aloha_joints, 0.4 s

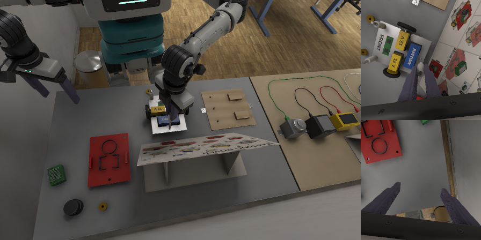R joints 114 78 -102 127 -80 96 -99, 340 -330 183, 0 0 -100, -54 -84 0, 102. L joints 100 9 -97 69 102 -88 -11, 523 18 167, 0 0 -100, 95 32 0, 16. Torso joints 352. Base. Camera 813 -123 736, -40 25 -88, 37 93 10
[1.752, 0.149, -1.696, 1.207, 1.774, -1.542, -0.200, 0.13, 1.982, 1.364, -1.777, 2.211, -1.388, 1.676, -1.725, 0.79, 0.352, 0.000, 0.000, 0.000]

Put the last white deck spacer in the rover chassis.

[1.727, 0.150, -1.705, 1.210, 1.755, -1.521, -0.199, 0.00, 1.982, 1.364, -1.777, 2.211, -1.388, 1.676, -1.725, 0.79, 0.352, 0.000, 0.000, 0.000]
